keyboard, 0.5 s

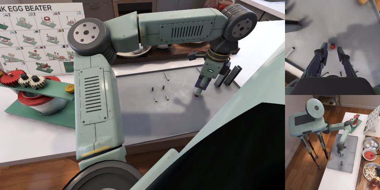R 235 373 344, 0 100 0, -51 0 -86, 30. Base. Head -40 50. Camera 423, 0 77 64, 100 0 0

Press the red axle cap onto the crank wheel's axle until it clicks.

> f21
